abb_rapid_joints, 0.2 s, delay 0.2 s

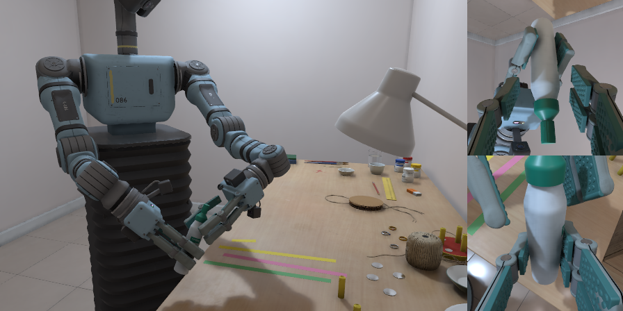R joints 45 -5 50 39 -76 100, 567 -12 838, 26 68 -69, 96 -24 13, 29. L joints 53 1 34 63 -80 -88, 563 16 889, 15 -87 -46, 98 17 0, 55. Torso joints 322. Camera 1191 -236 1183, -87 45 -21, 46 89 0
T_ROB_R: MoveAbsJ [44.9,-5.3,50.0,39.2,-75.9,100.4], vmax, fine, tool0;
T_ROB_R: g_MoveTo 29.1;
T_ROB_L: MoveAbsJ [52.9,0.5,34.3,62.9,-80.4,-87.9], vmax, fine, tool0;
T_ROB_L: g_MoveTo 54.5;
Set_torso [322.0];

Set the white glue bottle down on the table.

T_ROB_R: g_MoveTo 26.8;
T_ROB_L: MoveAbsJ [51.3,0.2,35.1,64.6,-78.6,-83.9], vmax, fine, tool0;
